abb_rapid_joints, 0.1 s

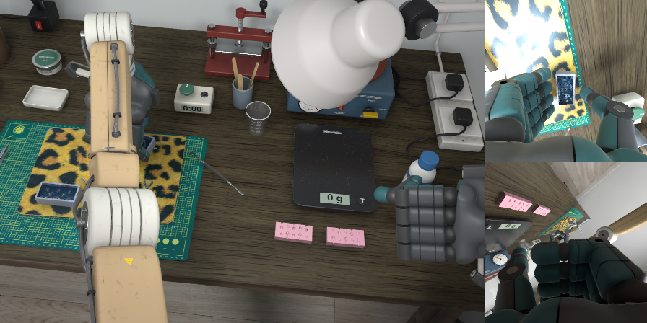R joints 49 38 118 95 -80 -74, 532 -39 178, 16 92 -37, -77 35 54, 41, tips 0 -96 181, 43 -29 118, 14 -29 118, -14 -29 118, -43 -29 118. L joints 90 38 24 21 -106 154, 757 428 48, 4 0 -100, 97 -24 4, 55, tips 0 42 180, 43 -39 184, 14 -39 184, -14 -39 184, -43 -39 184. Torso joints 230. Camera 99 169 855, 60 2 -80, 9 -100 4
T_ROB_R: MoveAbsJ [48.9,37.7,118.2,94.8,-80.0,-74.2], vmax, fine, tool0;
T_ROB_R: g_MoveTo 40.8;
T_ROB_R: Set_thumb [0.0,-95.9,180.6];
T_ROB_R: Set_index [42.7,-29.4,118.1];
T_ROB_R: Set_middle [14.2,-29.4,118.1];
T_ROB_R: Set_ring [-14.2,-29.4,118.1];
T_ROB_R: Set_little [-42.7,-29.4,118.1];
T_ROB_L: MoveAbsJ [90.1,38.5,24.4,21.1,-106.5,154.2], vmax, fine, tool0;
T_ROB_L: g_MoveTo 55.1;
T_ROB_L: Set_thumb [0.0,42.0,180.3];
T_ROB_L: Set_index [42.7,-38.9,183.6];
T_ROB_L: Set_middle [14.2,-38.9,183.6];
T_ROB_L: Set_ring [-14.2,-38.9,183.6];
T_ROB_L: Set_little [-42.7,-38.9,183.6];
Set_torso [230.2];

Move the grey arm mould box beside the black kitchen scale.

T_ROB_R: MoveAbsJ [48.9,37.7,118.2,94.9,-80.0,-74.2], vmax, fine, tool0;
T_ROB_R: g_MoveTo 41.3;
T_ROB_R: Set_thumb [0.0,-95.8,180.6];
T_ROB_R: Set_index [42.7,-29.2,118.5];
T_ROB_R: Set_middle [14.2,-29.2,118.5];
T_ROB_R: Set_ring [-14.2,-29.2,118.5];
T_ROB_R: Set_little [-42.7,-29.2,118.5];
T_ROB_L: MoveAbsJ [87.9,38.4,27.2,21.8,-106.8,154.8], vmax, fine, tool0;
T_ROB_L: g_MoveTo 54.1;
T_ROB_L: Set_thumb [0.0,41.7,180.3];
T_ROB_L: Set_index [42.7,-38.4,183.6];
T_ROB_L: Set_middle [14.2,-38.4,183.6];
T_ROB_L: Set_ring [-14.2,-38.4,183.6];
T_ROB_L: Set_little [-42.7,-38.4,183.6];
